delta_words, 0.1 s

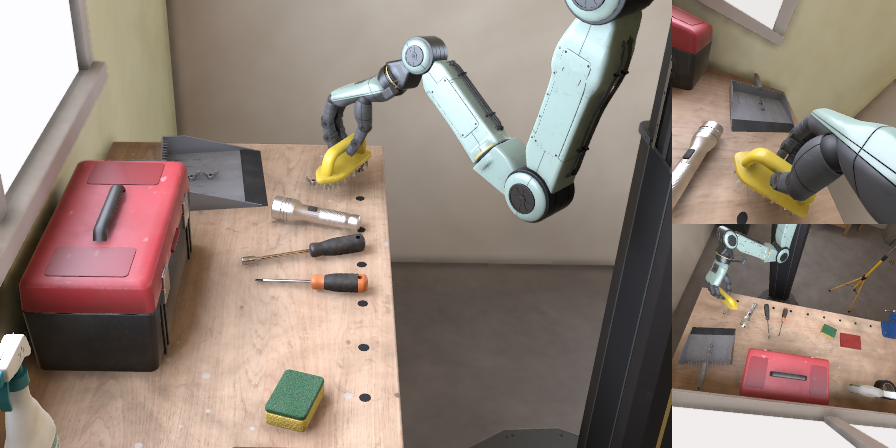R 25 907 1732, -17 98 -6, -85 -11 52, 21, tips 19 35 149, 27 75 150, 5 74 150, -16 72 145. Camera 1016, 1 54 84, 100 -1 0

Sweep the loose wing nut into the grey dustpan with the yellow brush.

R left 3 down 20 away 7 tipaway 0 close 15t500519494i500489497m500497499r500497499
